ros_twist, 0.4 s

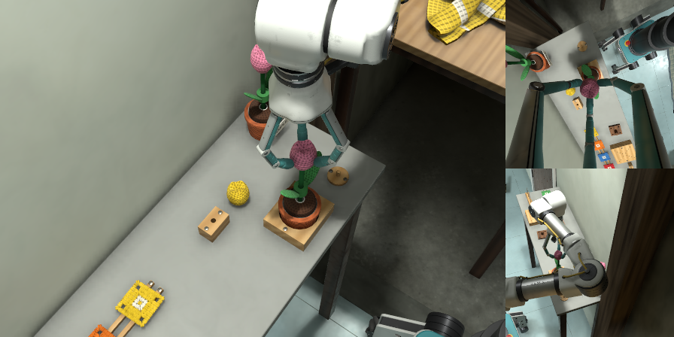R 430 -33 202, -2 -11 -99, -48 87 -9, 33, tips 0 -23 198, 19 12 199, -20 12 199. Camera 245 423 911, 28 -47 -84, -88 -48 -3

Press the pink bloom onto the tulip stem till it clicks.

twist: {linear: {x: -0.002, y: -0.001, z: -0.024}, angular: {x: 0.00, y: 0.00, z: 0.00}}
gripper: {position: 0.018}
thumb: {thumb_x: 0.000, thumb_y: -0.002, thumb_z: 0.000}
index: {index_x: 0.001, index_y: -0.003, index_z: 0.000}
middle: {middle_x: 0.000, middle_y: 0.000, middle_z: 0.000}
